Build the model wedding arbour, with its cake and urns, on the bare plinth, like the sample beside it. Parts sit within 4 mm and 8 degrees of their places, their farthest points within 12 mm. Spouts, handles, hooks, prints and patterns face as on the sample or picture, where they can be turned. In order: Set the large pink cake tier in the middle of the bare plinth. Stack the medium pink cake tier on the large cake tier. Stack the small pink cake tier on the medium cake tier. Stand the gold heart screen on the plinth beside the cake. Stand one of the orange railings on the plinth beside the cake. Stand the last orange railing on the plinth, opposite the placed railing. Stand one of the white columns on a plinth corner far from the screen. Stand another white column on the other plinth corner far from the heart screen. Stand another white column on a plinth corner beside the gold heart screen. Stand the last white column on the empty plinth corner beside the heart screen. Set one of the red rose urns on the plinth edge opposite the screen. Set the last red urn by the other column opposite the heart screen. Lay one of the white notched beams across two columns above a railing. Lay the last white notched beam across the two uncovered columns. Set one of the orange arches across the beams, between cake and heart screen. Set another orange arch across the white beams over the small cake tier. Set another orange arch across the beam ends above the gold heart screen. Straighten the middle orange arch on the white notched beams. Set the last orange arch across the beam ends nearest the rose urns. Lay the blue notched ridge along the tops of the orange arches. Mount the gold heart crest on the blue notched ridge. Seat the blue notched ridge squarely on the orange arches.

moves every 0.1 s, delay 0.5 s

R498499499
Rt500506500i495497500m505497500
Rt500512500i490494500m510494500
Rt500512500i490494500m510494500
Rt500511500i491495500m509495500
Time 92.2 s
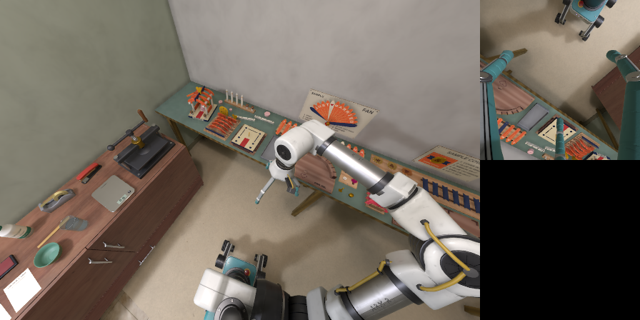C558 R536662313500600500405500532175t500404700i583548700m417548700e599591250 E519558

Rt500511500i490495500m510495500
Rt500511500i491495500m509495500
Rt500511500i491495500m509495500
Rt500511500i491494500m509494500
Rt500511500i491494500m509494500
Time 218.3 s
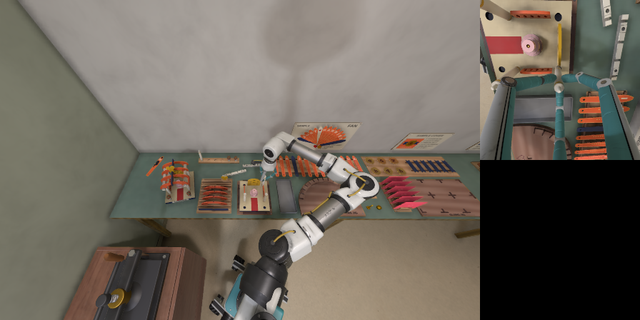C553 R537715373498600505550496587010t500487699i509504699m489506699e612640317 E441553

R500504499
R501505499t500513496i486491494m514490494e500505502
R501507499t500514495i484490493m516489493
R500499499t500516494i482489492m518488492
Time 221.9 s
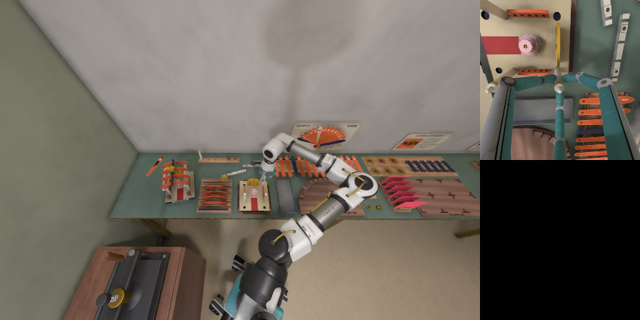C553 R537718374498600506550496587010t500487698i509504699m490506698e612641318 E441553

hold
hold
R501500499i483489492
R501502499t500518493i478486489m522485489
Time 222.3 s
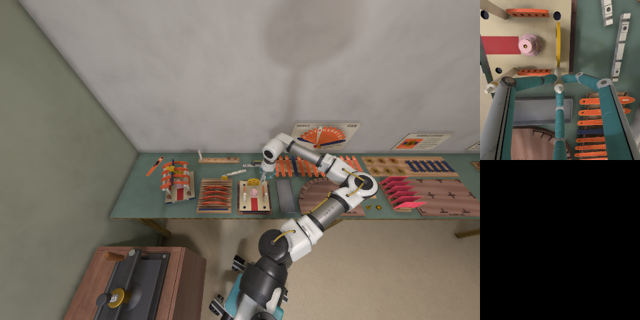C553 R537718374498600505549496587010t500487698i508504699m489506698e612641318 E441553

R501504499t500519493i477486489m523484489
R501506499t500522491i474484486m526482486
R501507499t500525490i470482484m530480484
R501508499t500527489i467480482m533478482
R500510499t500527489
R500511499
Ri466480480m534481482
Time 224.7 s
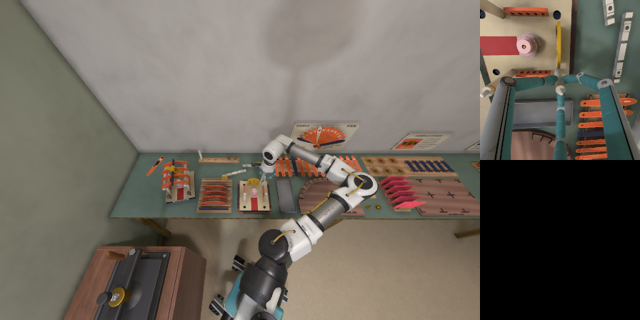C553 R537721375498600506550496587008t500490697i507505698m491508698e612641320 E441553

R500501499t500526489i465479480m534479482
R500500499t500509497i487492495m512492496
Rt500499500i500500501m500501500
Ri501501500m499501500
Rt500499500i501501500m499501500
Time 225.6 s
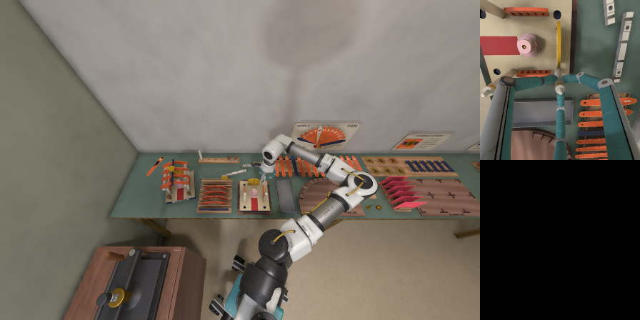C553 R537720374499600506550496587011t500488697i509505699m490508698e612640319 E441553

Rt500497502m497500501
hold
hold
hold
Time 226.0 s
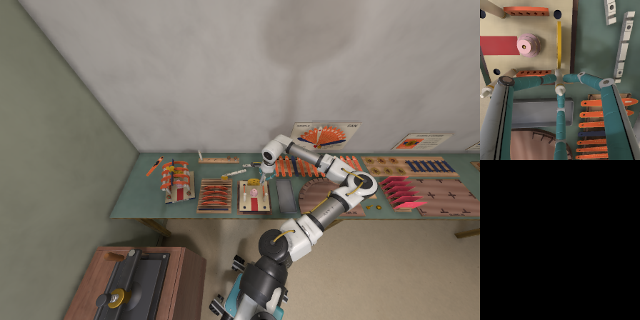C553 R537721373499600505550496587017t500485697i511507699m487510698e611640318 E441553

R500490499m499500500
R500480499
R500468499e501500499
R499462499m500499500e500500501
R495463501
R488469504500501500500
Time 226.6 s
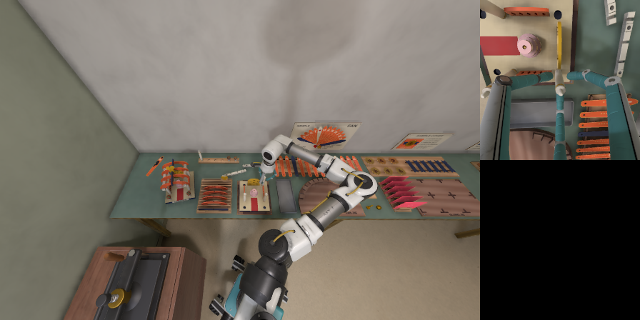C553 R537720373499600505550496587029t500479699i518511699m482511699e611640318 E441553

R474477512500502500500m501500500
R459483519501503501500
R447490524501504501500
R440494527501504501500e455523555
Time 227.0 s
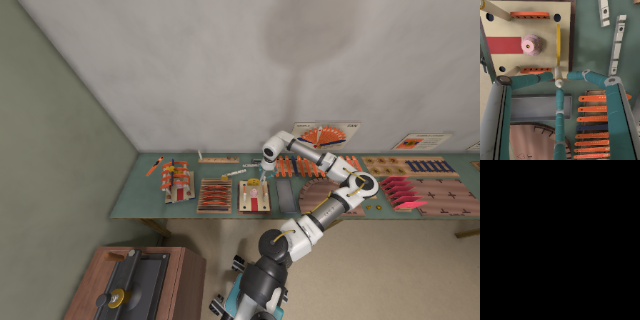C553 R537712373499600506550496587030t500479699i518511699m481511699e611640318 E441553

R438497528501505501500
R437498529501505501500
R437498529501505501500
R437499528501504501500
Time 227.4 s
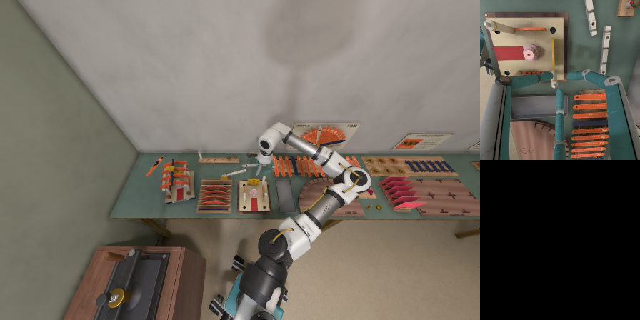C553 R527703378498600506552496585029t500479699i518511699m482510699e603641330 E441553

R437499528501504501500
R437499528502504501500
R437498528502504501500e427528525
R437498528502504501500e428518519
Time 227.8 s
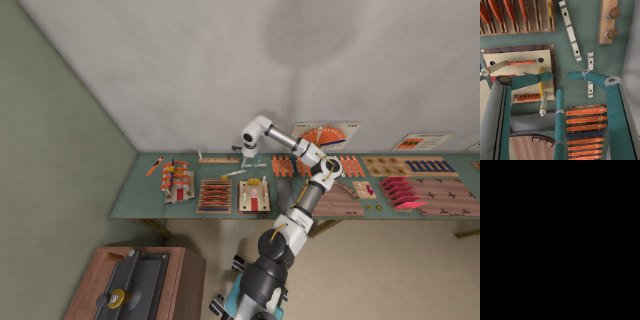C553 R509702386498600506556496583029t500479699i518511699m482510699e590649344 E441553

R437498528502504501500e432505514
R437498528502505502500e433499510
R437498529502505502500
R438498529502504502500
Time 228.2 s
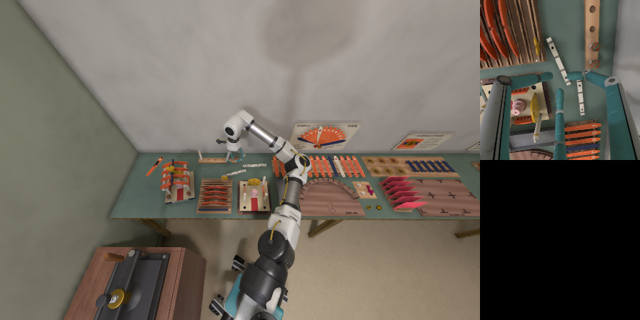C553 R485702397497600507560497580029t500479699i518511699m482510699e560665360 E441553

R438499529502504501500
R439501528502504501500
R445505525502504501500
R453508522502503501500
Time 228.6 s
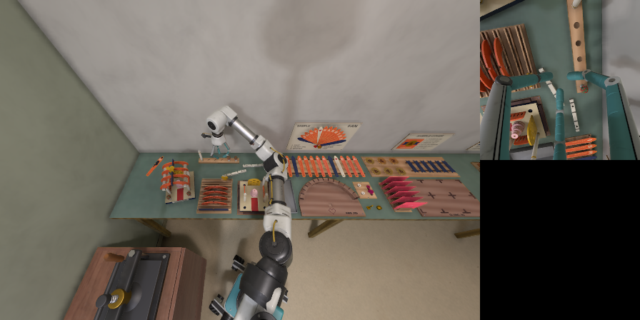C553 R464702407496600507565497576029t500479699i518511699m482510699e536666364 E441553

R467511515502502501500
R480512509502502501500
R492510504
hold
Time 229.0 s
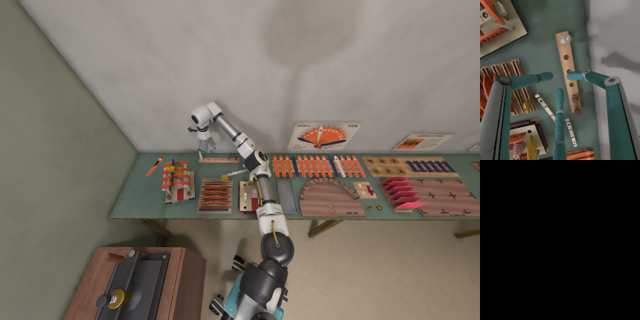C553 R445702416495600508568498573029t500479699i518511699m482510699e518662363 E441553

R500501500
R501499499501500501500
hold
hold
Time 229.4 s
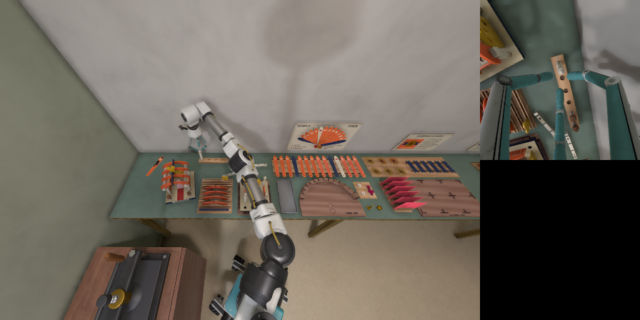C553 R433706423495600508570497571029t500479699i518511699m482510699e502657359 E441553

hold
R500505498501500500500
R499511499
R500519499501500500500
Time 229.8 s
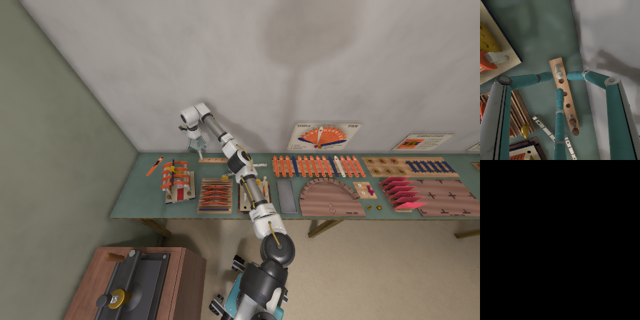C553 R431707424494599510571497571029t500479699i518511699m482510699e501658358 E441553

R500523499
R501524498
R501523498t500502500i499499500m502499500
R500518498t500505500i497498500m504498500
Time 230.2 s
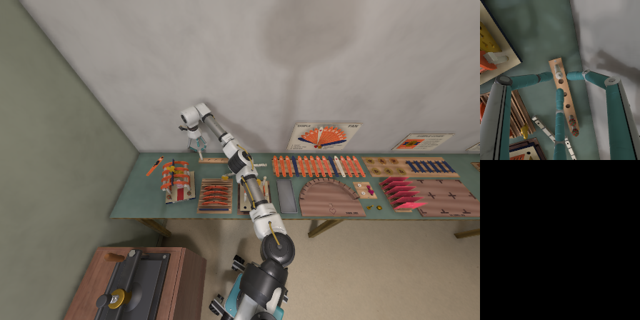C553 R431708424494599510571497571029t500479699i518511699m482510699e502659359 E441553

R501514498
R501507498t500505500i497498500m504498500
R501503498t500504500i497498500m504498500
Rt500504500i497498500m504498500
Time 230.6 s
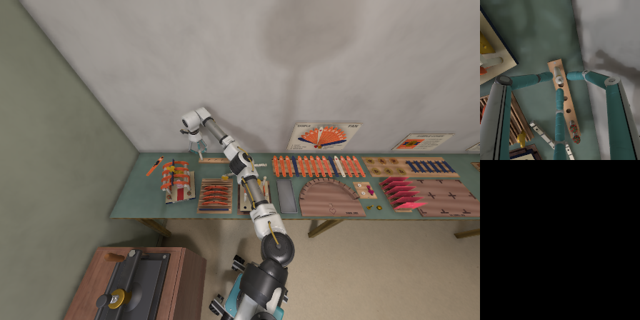C553 R431715424494599511571496571029t500479699i518511699m482510699e503663359 E441553

Rt500504500i497498500m504498500
Rt500505500i496498500m504498500
R501498498501500500500t500503499i496498499m504497499
Rt500508496i488493495m511493495
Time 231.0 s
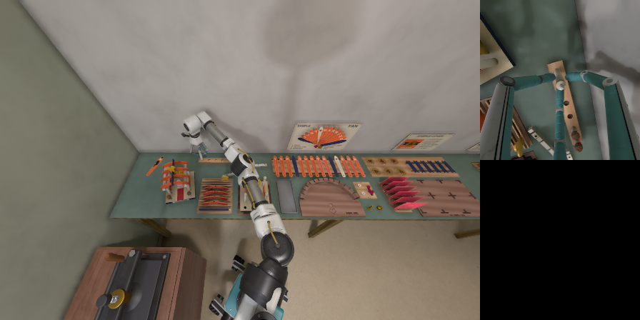C553 R431721424494599511571496571020t500484699i515509699m486508699e504666359 E441553

Rt500514494i481489491m519488491
Rt500515494i480488491m520488491
R501495498
R501488498m519489491
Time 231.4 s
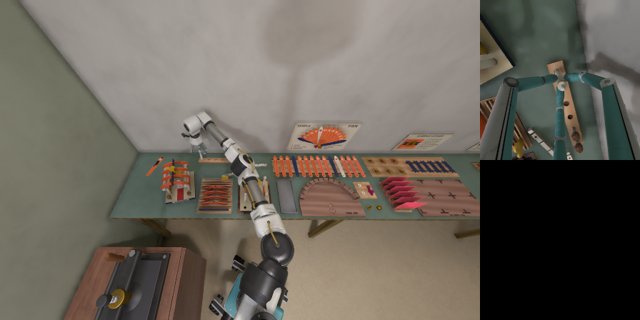C553 R431721424494599511571497571013t500489700i513508700m489507700e504666359 E441553

R502481497
R505475495
R514475489
R526478481
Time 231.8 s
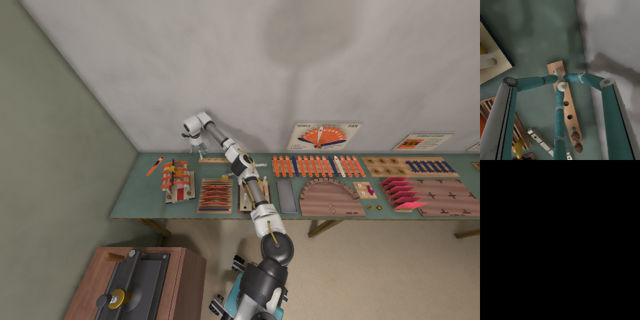C553 R431721424494599512571496571010t500489698i511507699m491506699e505666359 E441553

R535487474
R538498473
R532507477
R521513484
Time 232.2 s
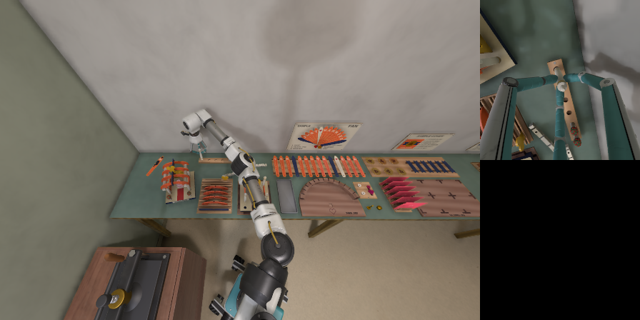C553 R433715423494599512571496571010t500489698i511507699m491506699e507664360 E441553

R511512490
hold
R501502497499500500500
hold
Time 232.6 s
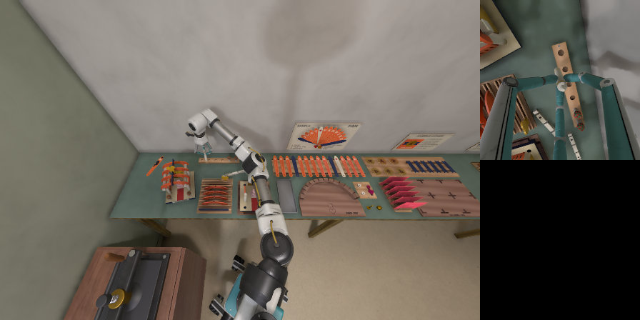C553 R443712416494599513571496571010t500489698i511507699m491506699e519667363 E441553

hold
hold
hold
R500494498e497499499
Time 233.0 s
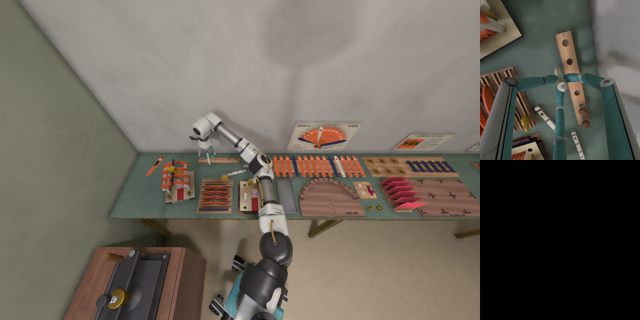C553 R447716413494599512571496571010t500489698i511507699m491506699e526670363 E441553

R501488498e498492498
R501480498e498482497
R501473498501500501500i481487491m520490491e499475496
R501467498e498469495
R501465499e497466495
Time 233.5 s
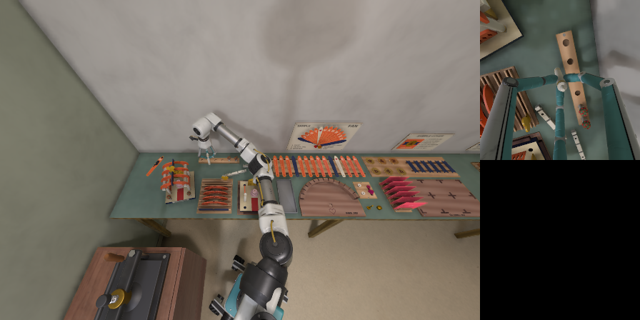C553 R446716413494599511571496571010t500489698i511507699m491506699e526670363 E441553

R501468499e496466495
R500469498e496466495
R500470498e496467495
R500470498e496467496
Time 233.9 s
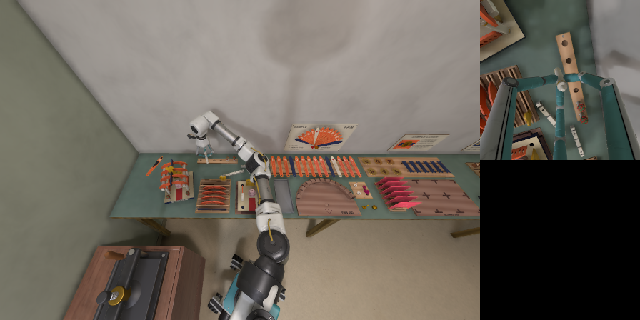C553 R441715416493599512571496571010t500489698i512506699m491506699e521669365 E441553

R501470498e496468496
R500471498e496468496
R500471498e496468496
R500470499e495467497
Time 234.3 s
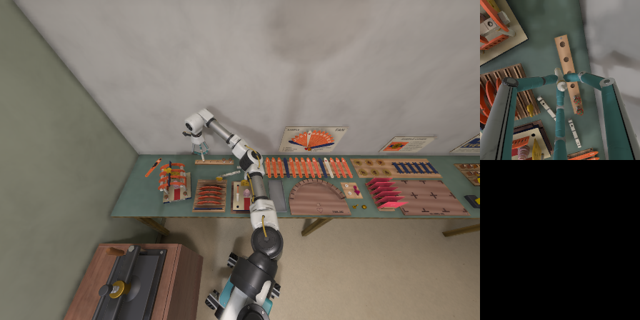C553 R434714420493599512571496571010t500489698i512506699m491506699e514669368 E441553

R500470499500500500500e496467497
R500471499t500514495i480488491m519489491e496468497
R501472498e496469497
R501471498e497469498
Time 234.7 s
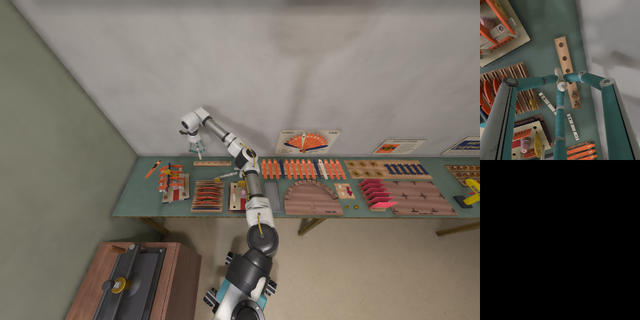C553 R429715424493599512571496571010t500489698i512506699m491506699e508668370 E441553

R501473498e497470498
R501477498e497472498
R500484498e498480499
R500491498500500500500e496487500
